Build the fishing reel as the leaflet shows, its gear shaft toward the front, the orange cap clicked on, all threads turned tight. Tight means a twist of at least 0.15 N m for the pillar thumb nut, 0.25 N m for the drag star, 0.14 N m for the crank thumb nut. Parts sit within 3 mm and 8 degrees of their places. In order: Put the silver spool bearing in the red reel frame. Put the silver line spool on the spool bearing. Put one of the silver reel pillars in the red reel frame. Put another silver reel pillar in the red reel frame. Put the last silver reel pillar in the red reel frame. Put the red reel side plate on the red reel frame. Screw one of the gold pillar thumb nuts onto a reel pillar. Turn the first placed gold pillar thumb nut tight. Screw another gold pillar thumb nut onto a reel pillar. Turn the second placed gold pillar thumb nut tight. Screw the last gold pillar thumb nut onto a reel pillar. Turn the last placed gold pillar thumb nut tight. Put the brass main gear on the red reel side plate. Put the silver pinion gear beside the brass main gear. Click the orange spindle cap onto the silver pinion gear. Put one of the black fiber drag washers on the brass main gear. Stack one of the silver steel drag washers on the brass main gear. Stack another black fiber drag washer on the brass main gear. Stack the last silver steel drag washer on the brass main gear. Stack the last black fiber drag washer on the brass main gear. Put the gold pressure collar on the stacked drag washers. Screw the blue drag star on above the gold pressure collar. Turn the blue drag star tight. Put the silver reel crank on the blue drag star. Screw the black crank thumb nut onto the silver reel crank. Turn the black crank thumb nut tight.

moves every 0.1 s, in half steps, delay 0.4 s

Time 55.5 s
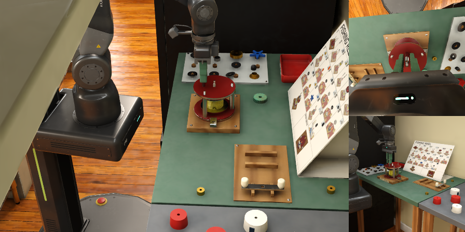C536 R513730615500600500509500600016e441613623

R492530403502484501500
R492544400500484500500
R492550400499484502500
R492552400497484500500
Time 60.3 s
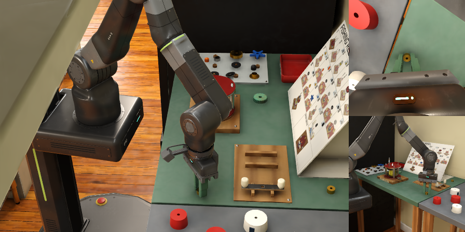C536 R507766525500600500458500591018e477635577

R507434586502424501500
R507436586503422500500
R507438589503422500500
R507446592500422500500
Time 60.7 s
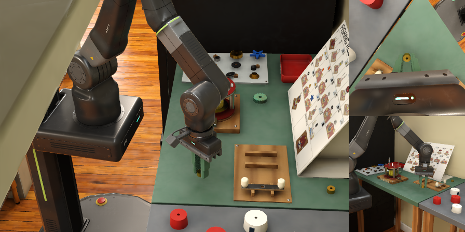C536 R508754538500600500425500566018e469625590

R509454596500420500500
R509462596503418500500
R509470596503416500500
R509480596500418500500
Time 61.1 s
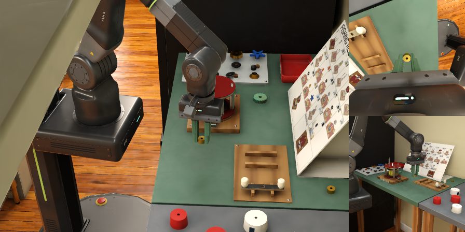C536 R509740556500600500401500514018e459618605

R508490597500420500500
R509496601503426500500
R511500600503432500500
R508506584502438501500
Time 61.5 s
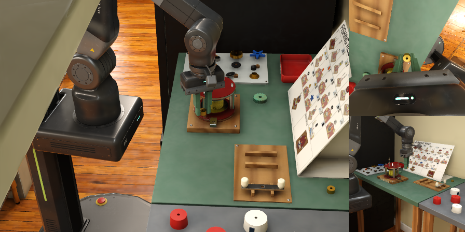C536 R511733577500600499411500455018e450615615

R505510561502446501500
R504508532501466498500
R501504511501488498500
hold
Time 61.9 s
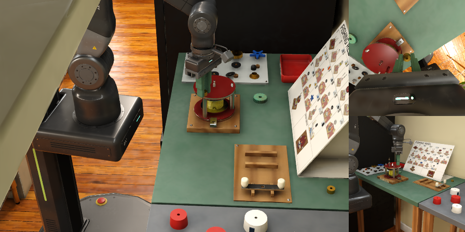C536 R513733597500600499446499416018e446614620

hold
hold
hold
R500500497
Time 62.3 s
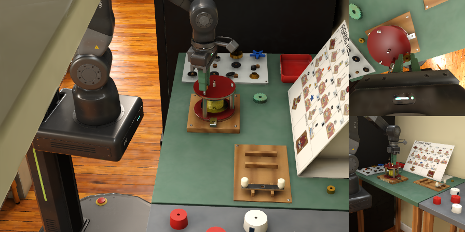C536 R513734604500600500464500407018e446614621

hold
hold
R500500500
hold
hold
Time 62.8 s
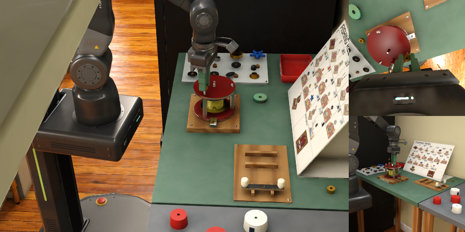C536 R513734603500600500464500407018e447614621

R497504500
R497510500
R500514500
R500514500
R500514500
R499512502
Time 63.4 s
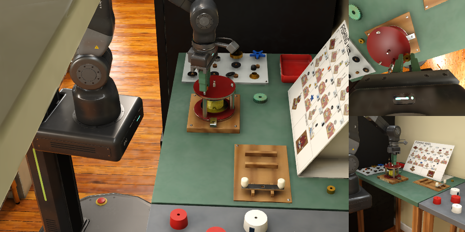C536 R513735603500600500464500407018e447614621

hold
R499502502
hold
hold
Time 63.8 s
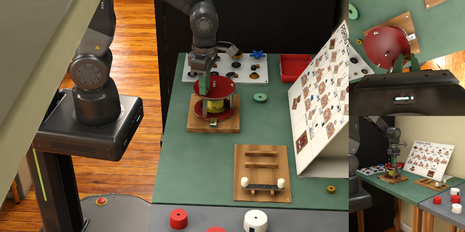C536 R514738603500600500464500407019e450615621

R499502502500548500500
R499502502500598500500
R499502502500620500500
R499502502500620500500
R499502502500620500500
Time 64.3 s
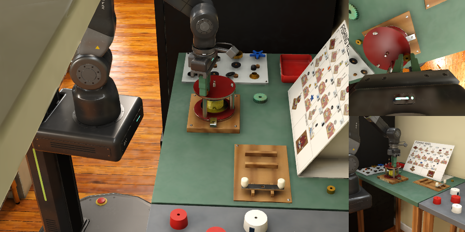C536 R514738603500600499461499408018e450615621

R499502502500622500500
R499502502500622500500
R499502502500622500500
R499502502500622500500
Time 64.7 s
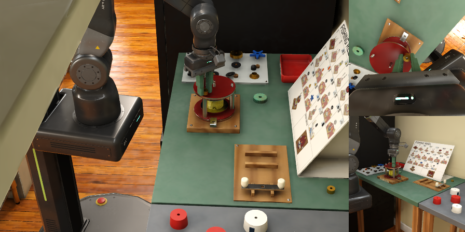C536 R514738603500600500405500468018e450615621

R499502502499622502500
R499502502499620502500
R499502502500620500500
R499502502500622500500
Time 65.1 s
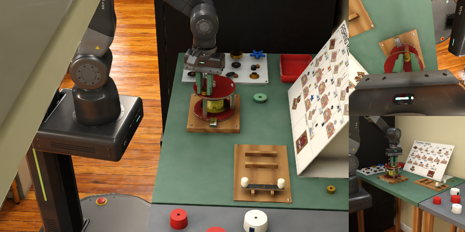C536 R514738603500600501415500553018e450615621

R499502502500622500500
R499502502500622500500
R499502502500622500500
R499502502500620500500
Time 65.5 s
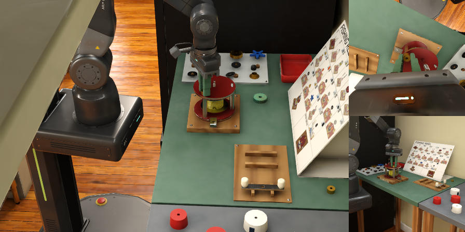C536 R514738603500600501487499599018e450615621

R499502502500620500500
R499502502500622500500
R499502502500622500500
R499502502500622500500
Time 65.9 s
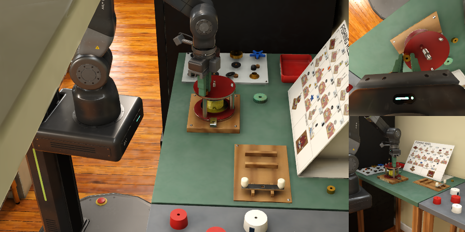C536 R514738603500600501568499573018e450615621

R499502502500622500500
R499502502500620500500
R499502502500620500500
R499502502500622500500
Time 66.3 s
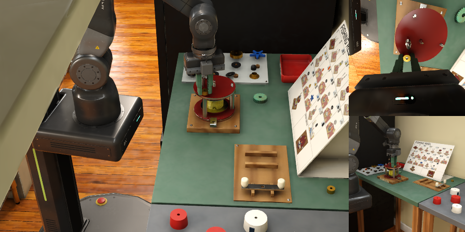C536 R514738603501600500600499494018e450615621

R499502502500614500500
R499502502500572500500
R499502502500528500500
hold
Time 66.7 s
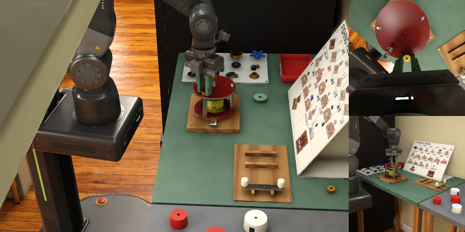C536 R514738603501600500559499419018e450615621

hold
R499502502500500500510
R499502502500500500508
hold
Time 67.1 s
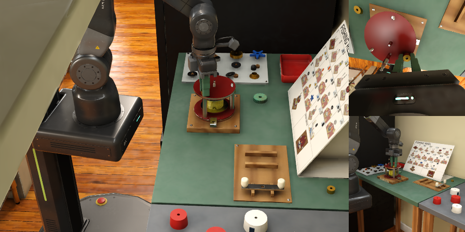C536 R514738603501600500520500402018e450615621

hold
R498500499500492500500
R498498499500454500500
R497498500500410500500
R499500502499388502500
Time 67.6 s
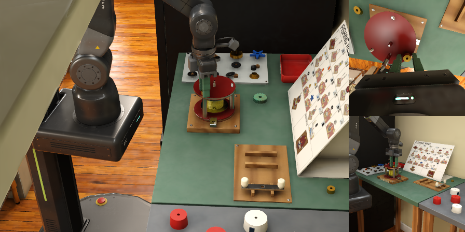C536 R514739603501600500520500402028e450615621

R500500500499384502500
R500500500502384501500
R498498499502384501500
R498498499500384500500
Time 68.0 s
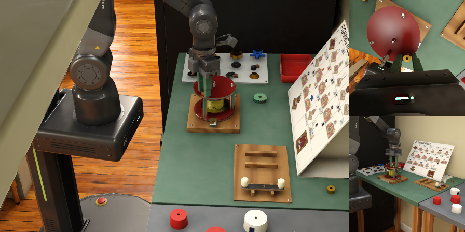C536 R513739603501600500559499420026e450615621

R500500500500384500500
R499500502500384500500
R500500500500384500500
R498498499500384500500
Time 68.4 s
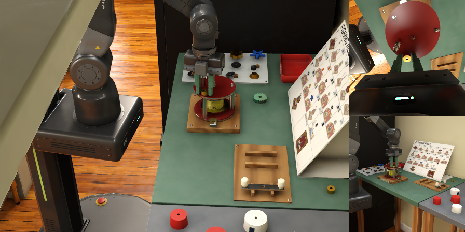C536 R514739603500600500600500492026e450615621

R498500499502384501500
R499500502499384502500
R500500500500384500500
R499498502500384500500
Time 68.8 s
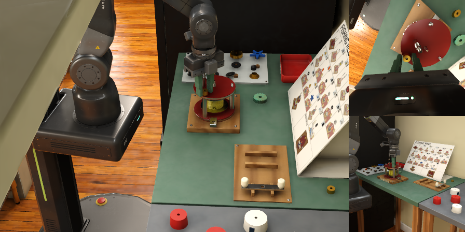C536 R514739603501600500572500570026e450615621

R498498499500384500500
R497500500500382500500
R498500499500384500500
R500500500500384500500
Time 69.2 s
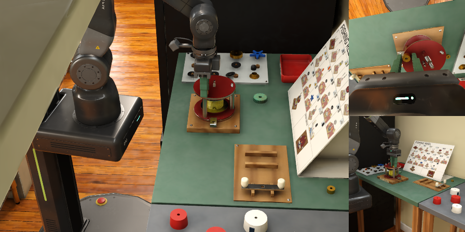C536 R514739603500600500495500600026e450615621

R500498500500384500500
R499498502500384500500
R499500502500384500500
R500500500500384500500
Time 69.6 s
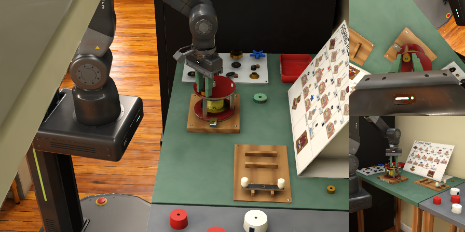C536 R513739603500600500421500561026e450615621

R498500499500390500500
R498498499500430500500
hold
hold
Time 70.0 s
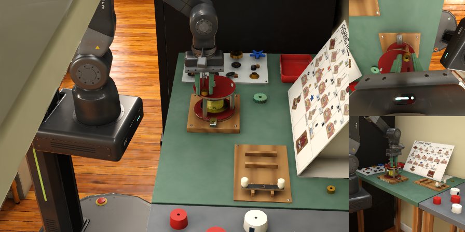C536 R513739603500600500402500481026e450615621

R500500500500500500500
hold
hold
R499500502500500500473
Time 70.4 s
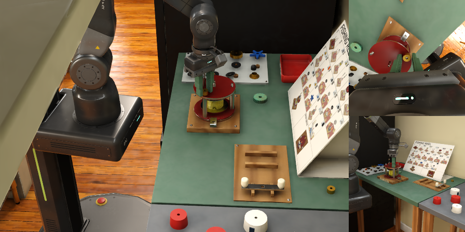C536 R513738603500600500418500443026e450615621

hold
hold
hold
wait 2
R500498500500508500500
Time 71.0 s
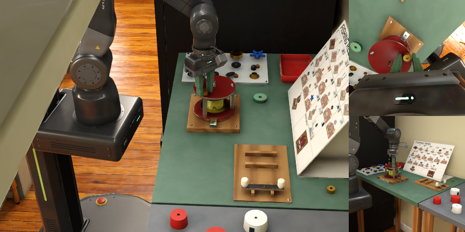C536 R514739603500600500418500442026e450615621

R500500500500548500500
R500500500500590500500
R500500500500612500500
R498500499498616499500
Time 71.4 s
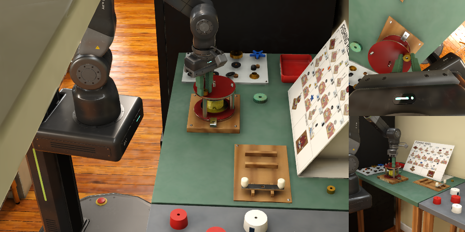C536 R513739603500600500417500444020e450615621

R498500499498616499500
R498500499500616500500
R498500499500618500500
R497500500500618500500
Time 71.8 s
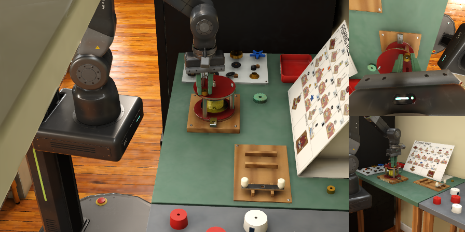C536 R514739603500600500401500515020e450615621

R497500500500616500500
R497500500500616500500
R497500500500616500500
R497500500500616500500
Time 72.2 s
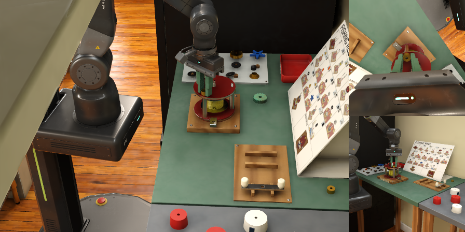C536 R514739603500600500447500585020e450615621

R496500502500618500500
R496500502499618502500
R496500502499616502500
R497500503500616500500
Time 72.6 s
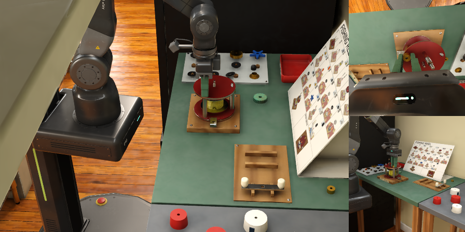C536 R514739603500600500528500596020e450615621

R497500503500616500500
R497500503500616500500
R497500503500616500500
R497500503500618500500
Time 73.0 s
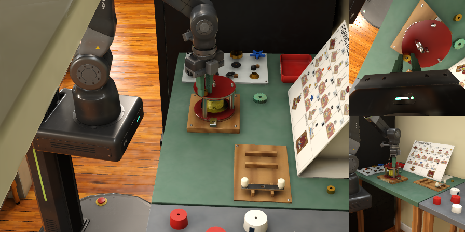C536 R514739603500600500591500541020e450615621

R499500504500618500500
R500500503500616500500
R500500503500616500500
R500500503500608500500
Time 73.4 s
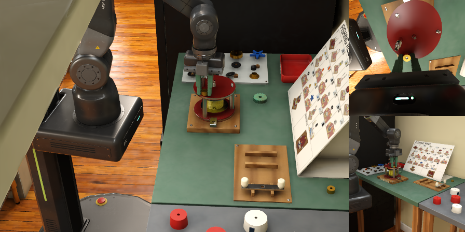C536 R513739603500600500591500458020e450615621

R500500503500570500500
hold
hold
hold
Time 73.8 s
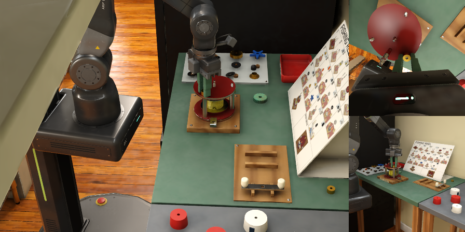C536 R513739603499600500530500405020e451615621

R502500501500500500510
R502500501500500500507
hold
hold
hold
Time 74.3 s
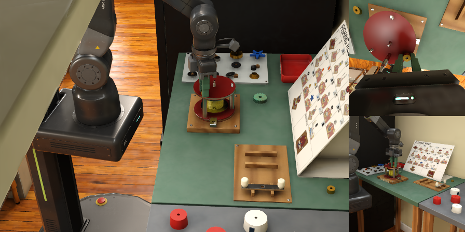C536 R513739603499600500518500402020e451615621

hold
R497498500500472500500
R497498500500426500500
R500498500501394498500
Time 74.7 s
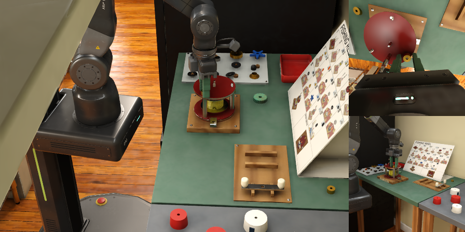C536 R514739603499600500518500402027e451615621

R500500500501384498500
R498500499500382500500
R497500500500382500500
R499500502500382500500
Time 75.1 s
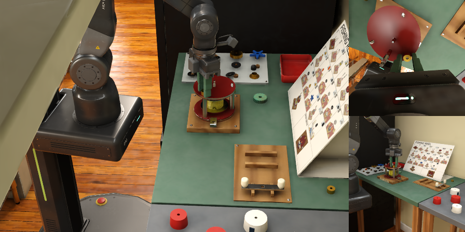C536 R514739603500600500559500420027e451615621

R500500500500382500500
R500498500500380500500
R498498499502382501500
R498500499502382501500
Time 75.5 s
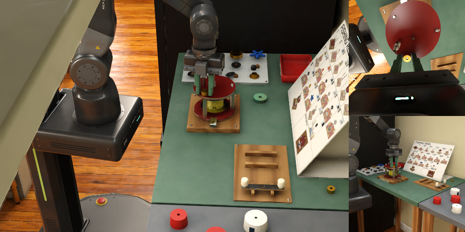C536 R513739603500600500600500493027e450615621

R500500500500382500500
R499500502500382500500
R497498500500380500500
R498500499500380500500
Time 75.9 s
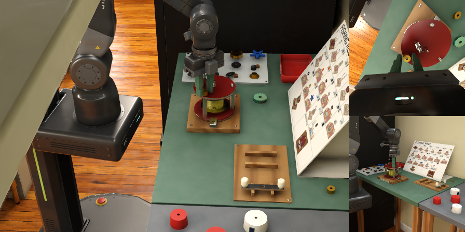C536 R513739603500600500569500572027e451615621

R500500500500382500500
R500500500500382500500
R500498500500382500500
R497498500500382500500
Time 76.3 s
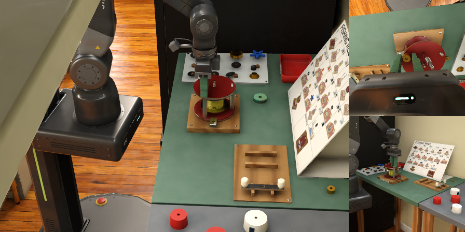C536 R513739603500600500489500599027e450615621

R497500500500382500500
R500500500500382500500
R500500500500382500500
R500498500500380500500
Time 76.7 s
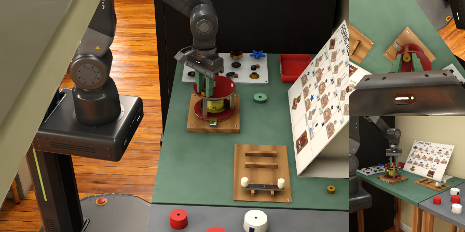C536 R514739603500600500417500556027e450615621

R497498500500380500500
R498500499500408500500
R500500500500454500500
R500500500
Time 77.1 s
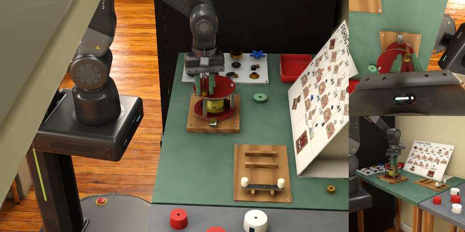C536 R514739603500600500404500473027e450615621

hold
hold
R499498502500500500473
hold
